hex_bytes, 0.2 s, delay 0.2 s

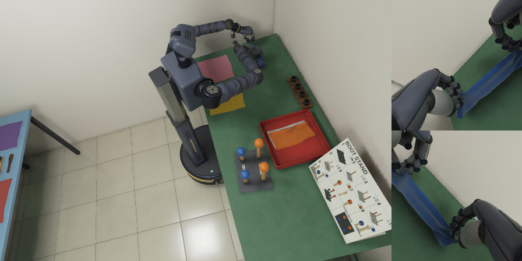R 159 1403 1411, 23 97 4, 89 -23 40, 0, tips 16 41 123, 23 54 125, 6 52 125, -10 43 56, -22 41 51. L 126 1390 1586, 22 97 4, -97 22 5, 0, tips 20 -42 123, 24 -61 124, 8 -48 126, -10 -42 56, -22 -42 51. Base. Camera 1489, -18 84 51, 98 21 0

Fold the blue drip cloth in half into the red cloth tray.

82E7478717EA7FC805FFF8008008008008008008008008008008008008008008008278C48878117F37F8FFF800800800800800800800800800800800800800800800800800800
